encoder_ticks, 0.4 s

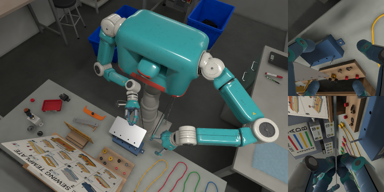R joints 11 15 -68 122 -40 -59 -70, 342 37 984, 84 48 -27, -54 64 -55, 0, tips 0 -5 121, 6 0 122, 0 7 122, -6 0 123. L joints 49 71 -58 126 85 -62 -20, 366 216 1001, 6 -40 -91, -15 90 -41, 79, tips 0 46 124, 46 0 123, 0 -46 123, -46 0 123. Torso joints 553. Base. Camera 680 231 1855, -51 -22 -83, -49 87 8
2175,2222,1269,3431,1592,1375,1250,0,0,-5,121,6,0,122,0,7,122,-6,0,123,2602,2861,1385,3478,3013,1346,1823,79,0,46,124,46,0,123,0,-46,123,-46,0,123,553,0,0,2048

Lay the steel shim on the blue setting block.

2126,2180,1240,3232,1264,1480,1441,0,0,22,97,-32,0,79,0,-32,79,33,0,78,2602,2861,1385,3478,3013,1346,1824,80,0,46,124,47,0,123,0,-47,123,-47,0,123,553,0,0,2048
